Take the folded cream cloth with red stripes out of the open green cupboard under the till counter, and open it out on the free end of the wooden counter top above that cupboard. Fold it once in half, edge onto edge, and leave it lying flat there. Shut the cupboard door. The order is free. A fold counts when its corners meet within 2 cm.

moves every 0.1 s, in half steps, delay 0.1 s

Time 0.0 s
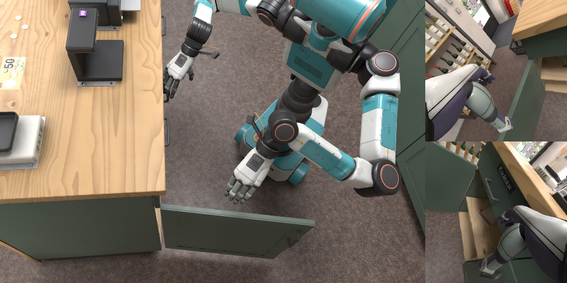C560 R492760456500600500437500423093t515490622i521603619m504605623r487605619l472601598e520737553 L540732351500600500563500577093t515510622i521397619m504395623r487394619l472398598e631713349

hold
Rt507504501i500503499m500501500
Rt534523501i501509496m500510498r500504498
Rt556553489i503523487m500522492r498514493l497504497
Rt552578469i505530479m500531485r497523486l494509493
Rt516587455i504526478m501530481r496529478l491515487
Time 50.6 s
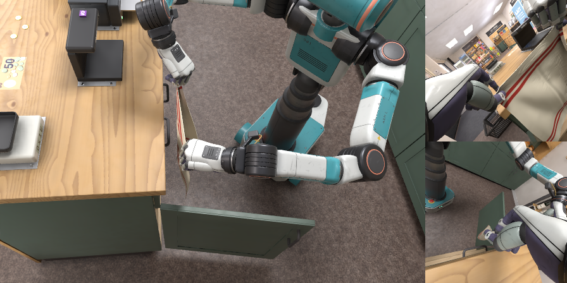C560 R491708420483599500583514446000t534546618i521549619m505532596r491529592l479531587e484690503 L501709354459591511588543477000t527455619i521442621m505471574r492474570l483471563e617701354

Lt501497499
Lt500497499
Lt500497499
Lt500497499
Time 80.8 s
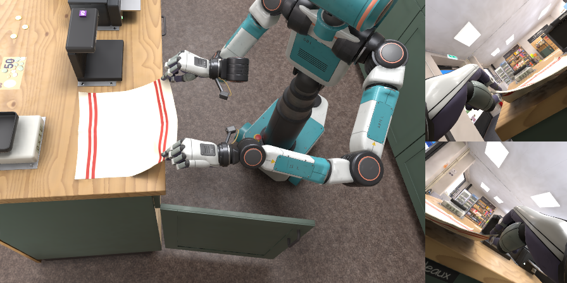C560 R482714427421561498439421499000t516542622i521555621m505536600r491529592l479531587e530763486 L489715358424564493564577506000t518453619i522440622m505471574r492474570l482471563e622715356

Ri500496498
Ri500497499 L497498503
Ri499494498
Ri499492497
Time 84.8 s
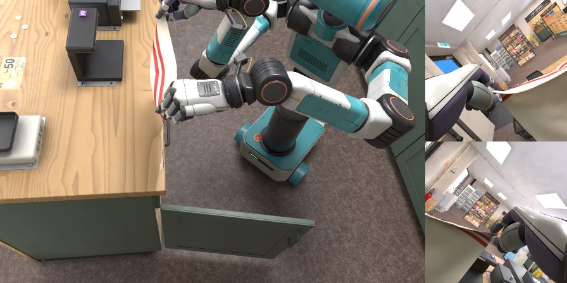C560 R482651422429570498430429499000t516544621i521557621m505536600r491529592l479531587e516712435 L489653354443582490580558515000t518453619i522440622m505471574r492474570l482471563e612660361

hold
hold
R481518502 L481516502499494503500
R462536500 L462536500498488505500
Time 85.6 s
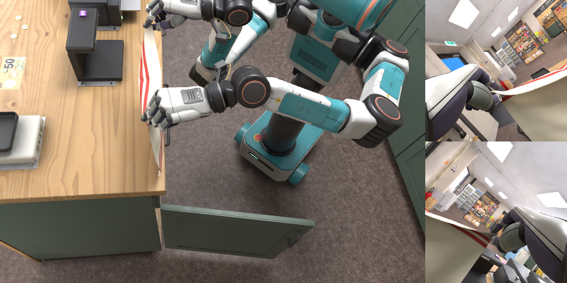C560 R473660422429571499429429499000t516544621i521557621m505536600r491529592l479531587e515722440 L480662353441579483576561522000t518453619i522440622m505471574r492474570l482471563e606663362

R448536498500490496500 L451536499496488506500e459520521
R446532498500484491500 L451532499499492507500e458516524
R446528498502480490500 L450528497498494505500e452518529
R445526495502478490500e485508525 L447528496498494505500
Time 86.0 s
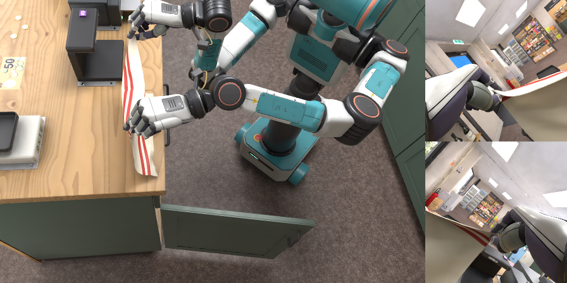C560 R461669421433574493427432492000t516544621i521557621m505536600r491529592l479531587e514729446 L468671352439576477570565527000t518453619i522440622m505471574r492474570l482471563e594669368

R444524497502480490500e469502538 L446524498496494506500
R445524501501480488500e467500542 L449524499496494506500
R445528499501478488500i500491497 L447528496496492506500
R449534495502476490500 L453532493496492506500
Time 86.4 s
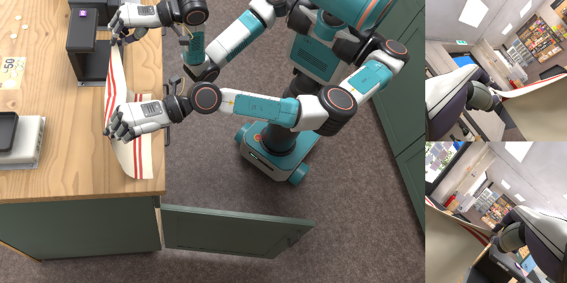C560 R448675420441579485423439479000t516544621i521557621m505536600r491529592l479531587e508729454 L456677351437573473567569529000t518453619i522440622m505471574r492474570l482471563e582674378

R465544496501484493500 L463540495498496505500
R479552499 L471546496499498503500
R492558497 L485554496
R500560500 L494558501
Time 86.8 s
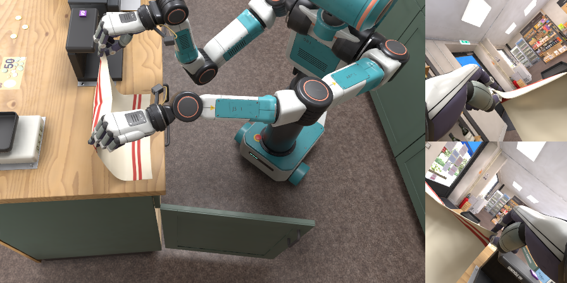C560 R442684419446582480423443471000t517544621i522557621m505536600r491529592l479531587e509734457 L449685350436571470564571530000t518453619i522440622m505471574r492474570l482471563e575678386

R511558504500504500500 L503558503500500500500
R520556504500506496500 L512556503501502497500
R530552504503508492500e521534521 L523554502502506495500
R537550503505508491500e509528529 L529550502505510491500e536514455
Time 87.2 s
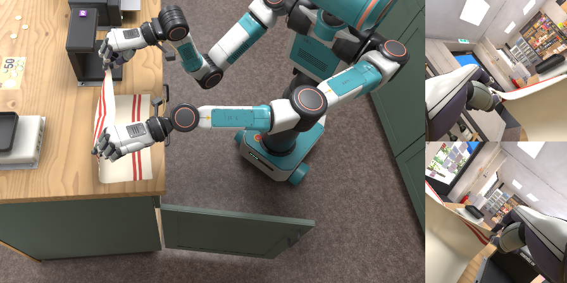C560 R444699419448583481421445474000t517544621i522557621m505536600r491529592l479531587e516745462 L450700350437572471565570530000t518453619i522440622m505471574r492474570l482471563e578688381

R539546504504508489500e515526522 L534546502505512491500e539504456
R541544503502508490500e524524509 L537544503506512489500e540502457
R543542502502504490500e522524514 L541542503506510484500e536494463
R543544502504500489500e515524524 L541542503506510480500
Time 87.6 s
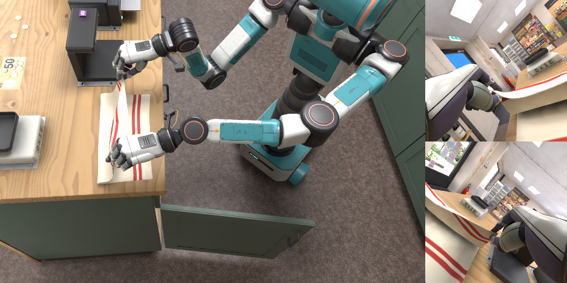C560 R453709420452587486416451477000t517544621i522557621m505536600r491529592l479531587e521751466 L457710351441578479573563527000t518453619i522440622m505471574r492474570l482471563e586688372

R542544505504500489500e511522528 L539538504508512479500
R540540506502500490500e516522521 L539536504507512481500
R523524502502500495500 L525522502503506488500
R507506501 L510506502502502495500
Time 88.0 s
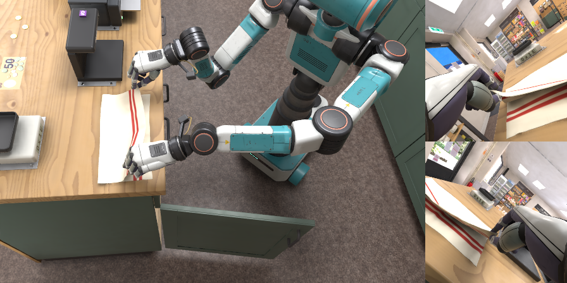C560 R461718421458590488413457476000t517544621i522557621m505536600r491529592l479531587e523755470 L465718352450585486582552523000t518453619i522440622m505471574r492474570l482471563e591685368

R501500502
hold
hold
hold
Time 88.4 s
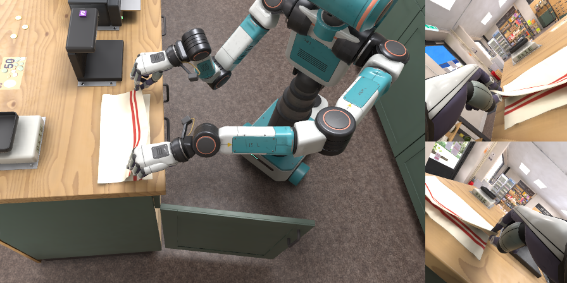C560 R462719421459590489413457476000t517544621i522557621m505536600r491529592l479531587e524756470 L466719352452587487583550523000t518453619i522440622m505471574r492474570l482471563e591684367

hold
R502498499 L501498502
hold
hold
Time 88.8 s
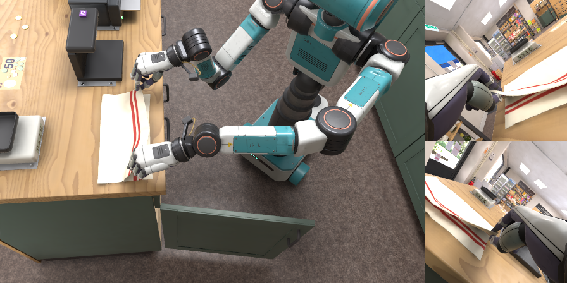C560 R462719420459590489413457476000t517544621i522557621m505536600r491529592l479531587e524755470 L467719352452587487583550523000t518453619i522440622m505471574r492474570l482471563e592684368

hold
R508510503497510512500 L507508501498502510500
R517520503496518524500 L518518501496506520500
R522524501496520530500 L526524499495508522500
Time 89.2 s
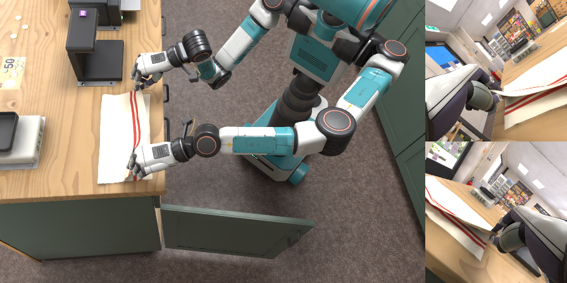C560 R463720421455589489414454479000t517544621i522557621m505536600r491529592l479531587e525757472 L467720352449585487582553522000t518453619i522440622m505471574r492474570l482471563e593686367

R521524501495522531500 L526520499495508522500
R519526502495522531500 L522520501495508522500
R518524501497520528500 L522520499495506522500
R513514499499512518500 L515514500498504514500
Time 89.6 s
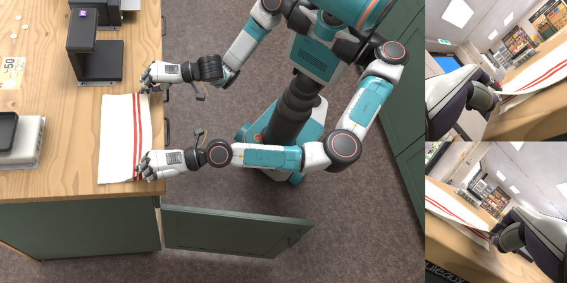C560 R467726421433574496426433496000t517544621i522557621m505536600r491529592l479531587e537766480 L472725352434574487572568514000t518453619i522440622m505471574r492474570l482471563e604707361

R504504500
hold
hold
hold
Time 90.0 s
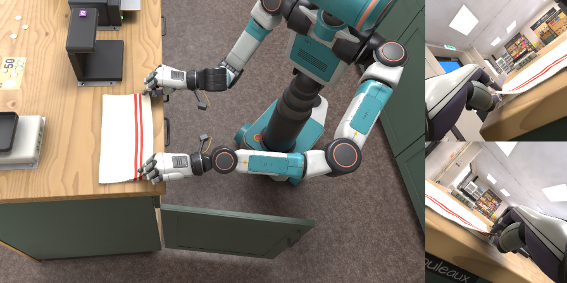C560 R467727421429571499429429498000t517544621i522557621m505536600r491529592l479531587e538766481 L473726352430571488569571513000t518453619i522440622m505471574r492474570l482471563e605709362

hold
hold
L499498503
L499498503
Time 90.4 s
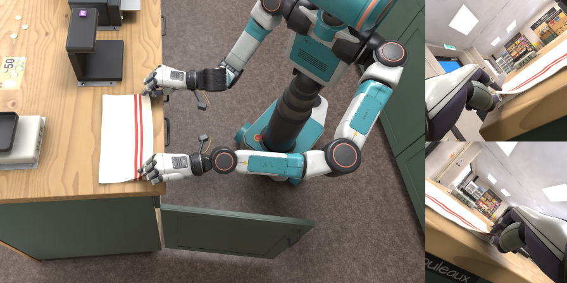C560 R467727421429571499429429499000t517544621i522557621m505536600r491529592l479531587e538766481 L473727352430571488570571513000t518453619i522440622m505471574r492474570l482471563e605709362

hold
R500500500 L500500500
R501500497 L502500499
L502498499
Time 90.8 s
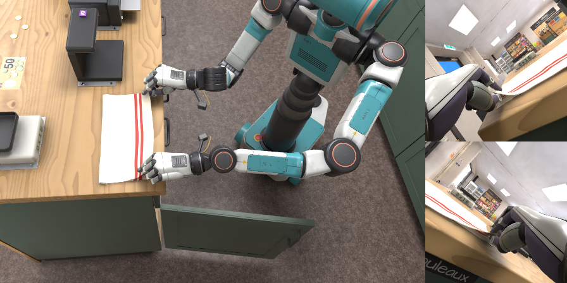C560 R467727421429571499429429498000t517544621i522557621m505536600r491529592l479531587e538766481 L473726352430571488569571513000t518453619i522440622m505471574r492474570l482471563e605710362

Li498496501
hold
Li498496501
L499498503i500496501
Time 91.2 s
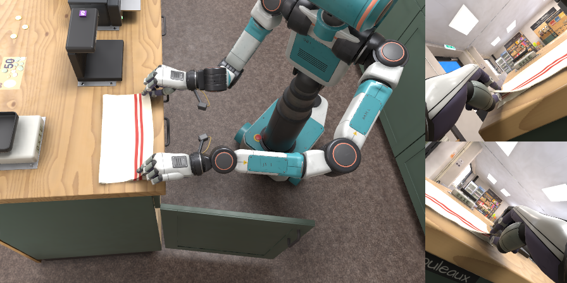C560 R467727421429571499429429498000t517544621i522557621m505536600r491529592l479531587e538766481 L473726352430571488569571513000t518451618i520436623m505471574r492474570l482471563e605709362

Li500496501
Li500496500
Li500496500
Li500496500
Li500496500
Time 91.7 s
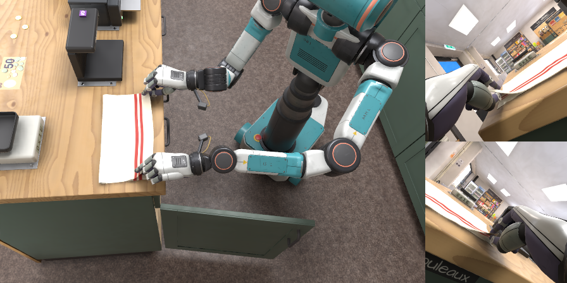C560 R467727421429571499429429498000t517544621i522557621m505536600r491529592l479531587e538766481 L473726352430571488569571513000t518450618i520431623m505471574r492474570l482471563e604709362

Li500496500
Li500496500
Li500496500
Li500496500
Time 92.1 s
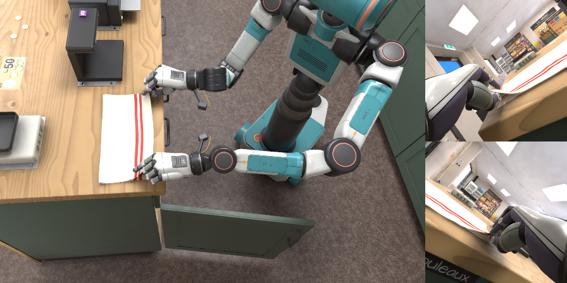C560 R467727421429571499429429498000t517544621i522557621m505536600r491529592l479531587e538766481 L473726352430571488569571513000t518450618i521426624m505471574r492474570l482471563e604709362

Ri499504501 Li500496500
Li501496500
Ri499504501 Li501496500
R501498502i499504500 Li500496500
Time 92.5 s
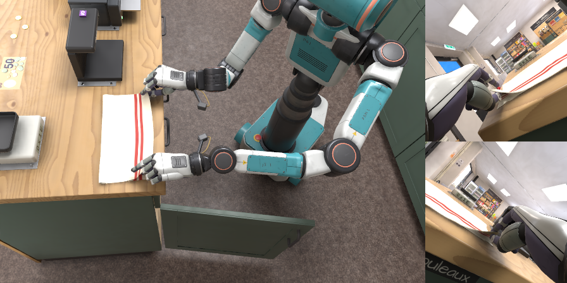C560 R468727421429571499429429498000t517547620i521561622m505536600r491529592l479531587e538766481 L473726352430571487569571513000t518450618i521420624m505471574r492474570l482471563e605709362

Ri499504500 Li500496500
R500500500i500504500 L500500500i500496500
R499498503i500504500 L498500501i500496500
Ri500505500
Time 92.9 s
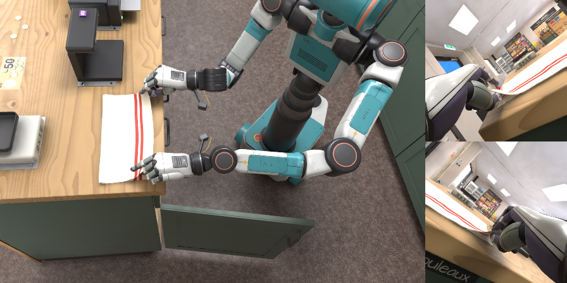C560 R468727421429571499429429498000t518549619i520566622m506536599r491529592l479531587e538766481 L473726352430571488569571513000t518450618i521416623m505471574r492474570l482471563e605709362

Ri500506500
Ri500507501
R502500499i501508501
R502500499
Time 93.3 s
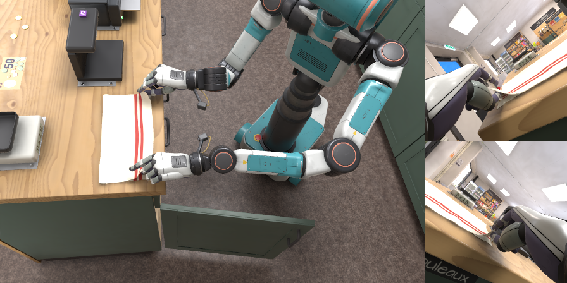C560 R467727421429571499429429499000t518550618i521574623m506536599r491529592l479531587e538766481 L472726352430571488570571513000t518450618i521414623m505471574r492474570l482471563e604709362

hold
hold
R511498510 L514498491
R523498520i500501500 L527498483
R530498526t497507497e511508524 L533496480
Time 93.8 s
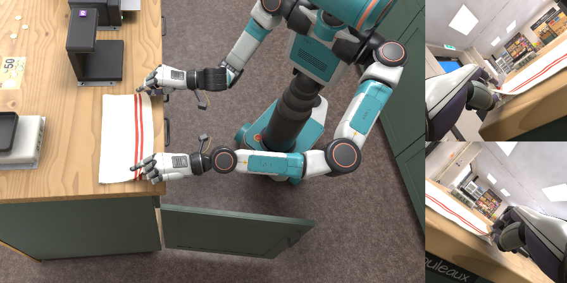C560 R469727423429571499429429498000t518551618i521577623m506536599r491529592l479531587e539767482 L474726351430571487569571513000t518450618i521414623m505471574r492474570l482471563e607709360

R527494525 L532492483
R524474520e490496502 L527474487
R523452511e475486483 L524452495
R520438506e471480465 L522438499
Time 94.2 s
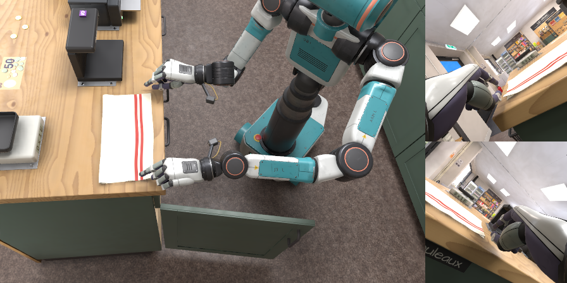C560 R475723427429570499430429499000t518552618i521578623m506536599r491529592l479531587e537766483 L481723347430571487569571513000t518450618i521414623m505471574r492474570l482471563e613705356

R517440503e464476461 L518440501
R512462501e472482478 L512462501
Re486494493
hold
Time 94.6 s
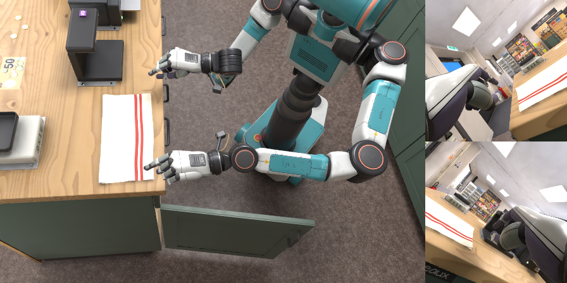C560 R478713428429571499429429499000t518553617i521578623m506536599r491529592l479531587e532763478 L484713347430571488570571513000t518450618i521414623m505471574r492474570l482471563e616699354

L500500500
R498498496499498498500 L506500495499500498500
R494490501501490488500 L533502485501502484500
R489482501503484479500 L561506474504504471500e543378482
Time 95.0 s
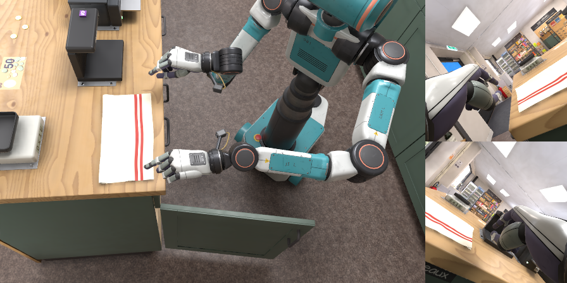C560 R477713428431572498428431497000t518553617i521578623m506535599r491529592l479531587e531762477 L485713347432572488571569513000t518450618i521414623m505471574r492474570l482471563e618694353

R489480501504482476500 L568504471504504470500
R490484502503484479500 L561508474504504471500
R489486505502486481500 L551510481505504473500l501500501
R493488503502490486500 L538506487503502479500
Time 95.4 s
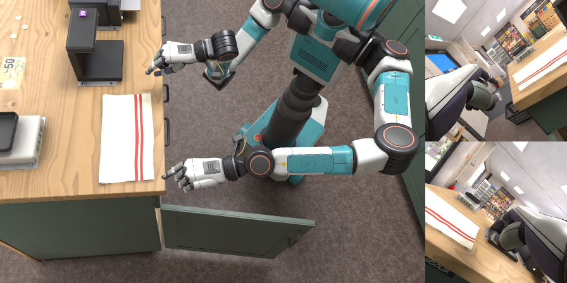C560 R476710427443582492419442487000t518553617i521578623m506535599r491529592l479531587e527758471 L498715342447584492583554512000t518450618i521414623m505471574r492474570l482471563e623673352

R496492502502492490500 L531500486500500487500
R496494500502492490500 L526502486501500488500e466416551
R496492500502494490500 L527504487502500486500e476442540
R495492503503494492500 L526502490502500486500e493472519
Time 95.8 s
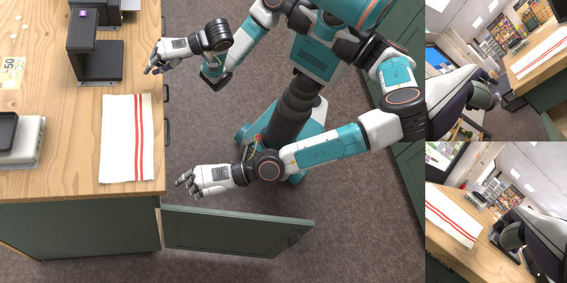C560 R474708427452587490415451479000t518553617i521578623m506535599r491529592l479531587e524754466 L506716338458590494590543512000t518450618i521414623m505471574r492474570l483471563e618647364

R496494500503494492500 L525506488501500488500e506490504
R496492500500494491500 L526504490501502488500e511494499
R496492502500492491500 L526504490502502486500e512498497
R496492500502492490500 L527504487502500486500e512498497
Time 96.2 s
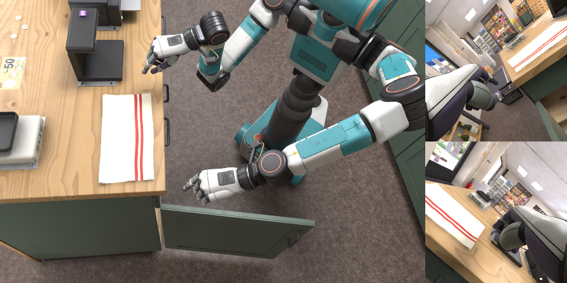C560 R473707428459590489413457475000t518553617i521578623m506535599r491529592l479531587e521751464 L512717336466594495593534511000t518450618i521414623m505471574r492474570l483471563e620646364

R494490501502492490500e506484464 L527504487502500486500e512498497
R495490503502494490500e526484442 L528504489502502486500e510498498
R498492501502494490500e535484437 L533504487502502486500e510498498
Re524490460 L550506479502502477500e516498497
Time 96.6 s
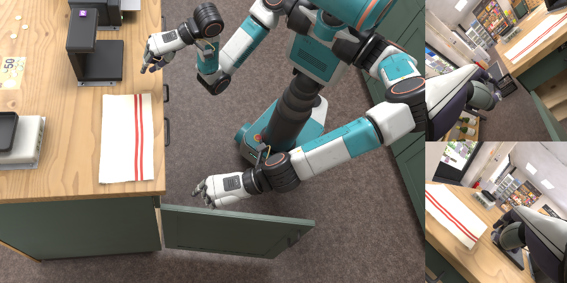C560 R473705427466593488412464469000t518553617i521578623m506535599r491529592l479531587e525747453 L519718333476597497596524511000t518450618i521414623m505471574r492474570l483471563e623645363

L566514472505504469500e521504493
R501500502500500500500 L574528474508504470500e529518482
R501498502 L577544480510502478500e544534471
L576564487511502486500e552548465
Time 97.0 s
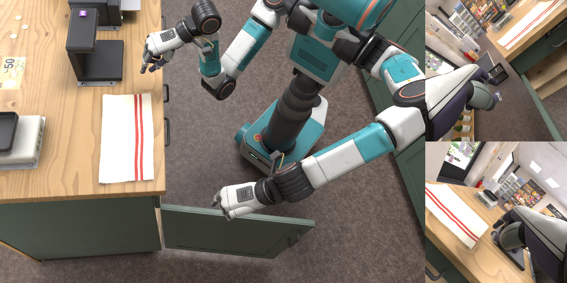C560 R472705428468594488412466468000t518553617i521578623m506535599r491529592l479531587e526747452 L534723328496600502599503510000t518450618i521414623m505471574r492474570l483471563e629649359

L572578493513500494500e560560463
L571582496513500499500e562564467
R502498499 L573584497513500500500e563564473
R502498499 L572582498513500500500e562568478
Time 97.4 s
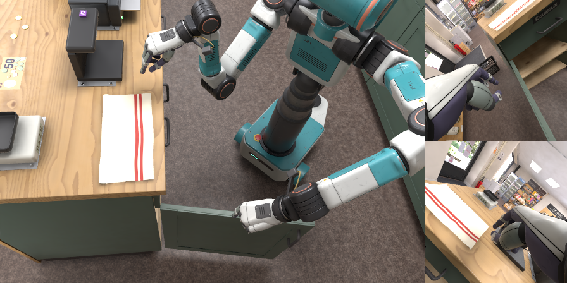C560 R472705428468594488412466468000t518553617i521578623m506535599r491529592l479531587e526747452 L548738326501600510600498509000t518450618i521414623m505471574r492474570l483471563e639659353

L572582498513500499500e560576483
L572582498514500498500
L568586499514500498500
L555590501511500499500e533572496
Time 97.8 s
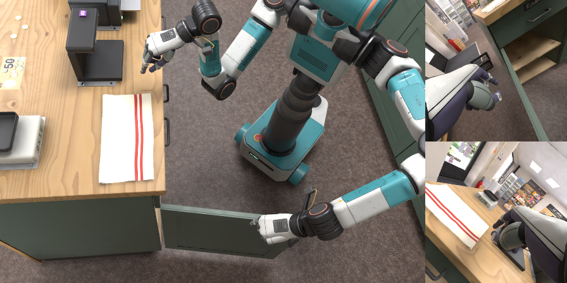C560 R472705427468594488412466468000t518553617i521578623m506535599r491529592l479531587e526747451 L565759326502598521600496509000t518450618i521414623m505471574r492474570l483471563e654678349

L542596505507500501500e521576497
L526602512504500500500
L508598523
R499502498 L503574554502500504500
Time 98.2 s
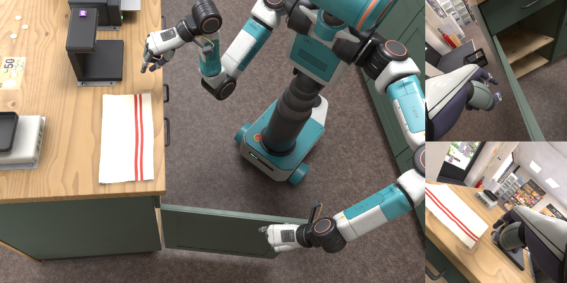C560 R473705428468594488412466468000t518553617i521578623m506535599r491529592l479531587e526746452 L573781328502596527600496509000t518450618i521414623m505471574r492474570l483471563e655693349

L504540584503498507500
L505516601506498508500
L499506613508500507500i501498500
L490498611507498510500
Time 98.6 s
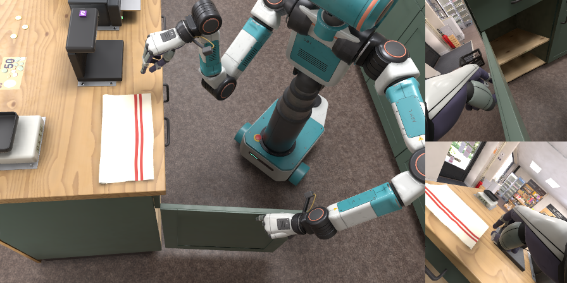C560 R473705427468594488412466468000t518553617i521578623m506535599r491529592l479531587e526747451 L573789343498596529600499509000t518450617i521414623m505471574r492474570l483471563e660694349

L484496609506498513500
L477498608504500514500i500499500
L472498606504498514500i500499500
L466500602505498515500
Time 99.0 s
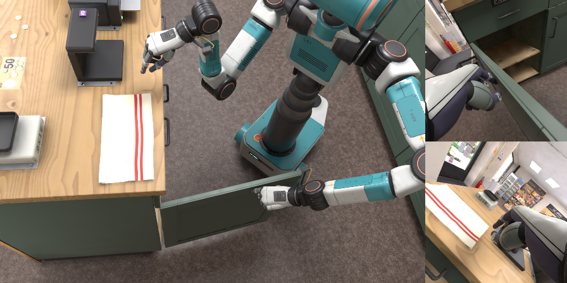C560 R472705428468594488412466468000t518553617i521578623m506535599r491529592l479531587e526747451 L569789370488594533599509511000t518450617i521412623m505471574r492474570l483471563e657692349

L459500601503498516500
L453498599501498517500i501499500e456538501
R500498500 L448498597499498516500e455550503
L440500590499496516500e449560508
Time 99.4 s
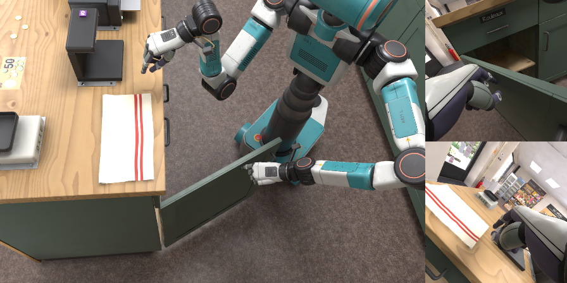C560 R473705428468594488412466468000t518553617i521578623m506535599r491529592l479531587e527747451 L559789392476591534597521513000t518450617i522412623m505471574r492474570l483471563e647700349

R498500501 L433500584497496517500
L428498582495496518500
L424500579493496519500i500499500
L419500573493496519500e416554532
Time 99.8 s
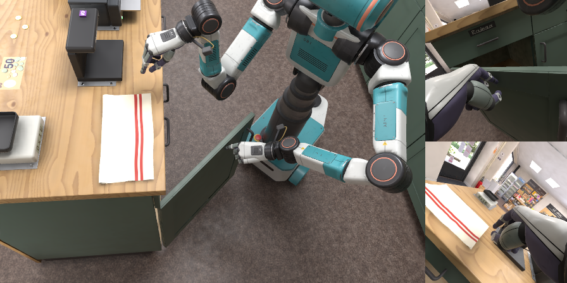C560 R472705428468594488412466468000t518553617i521578623m506535599r491529592l479531587e526747451 L544789411464588531593533515000t518450617i522411623m505471574r492474570l483471563e632713353

L416500566491496518500e409544538
L411498561488494517500e411542546
L409498555488494517500e416540552
L404498549485496516500i501499500e428546558
